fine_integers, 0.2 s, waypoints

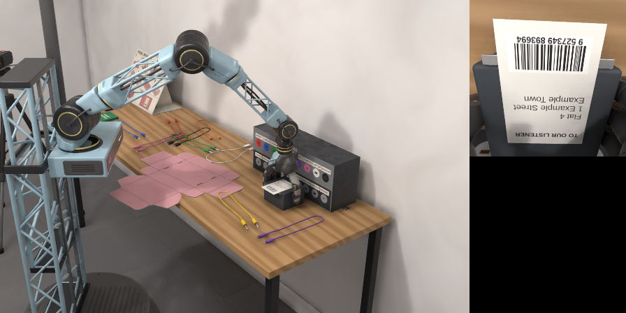R 828 44 45, 3 4 -100, -58 82 1, 115, tips 0 -72 176, 30 66 179, 0 66 178, -30 66 179. Base. Camera 612 -1929 1112, 1 91 -42, 100 -1 0
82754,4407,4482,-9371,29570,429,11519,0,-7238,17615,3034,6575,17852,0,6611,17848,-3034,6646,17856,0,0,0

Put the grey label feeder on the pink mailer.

82175,4013,6859,-9350,29510,268,10023,0,-5649,17751,3034,5631,17915,0,5612,17913,-3034,5704,17923,-1,0,2
